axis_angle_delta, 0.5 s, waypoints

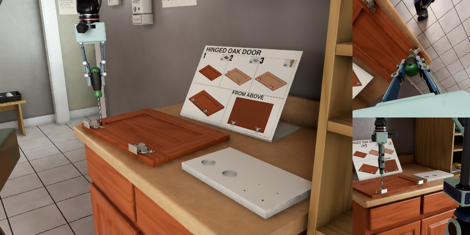R 292 468 188, 1 -3 -100, -100 2 -1, 31. Base. Camera 319 -657 378, 20 93 -29, 98 -22 -3

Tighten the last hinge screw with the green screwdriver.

position: -0.6 1.2 2.9; rotation: -0.01 0.04 1.00 31.0; gripper: 2.2
base: 0.0 0.0 0.0
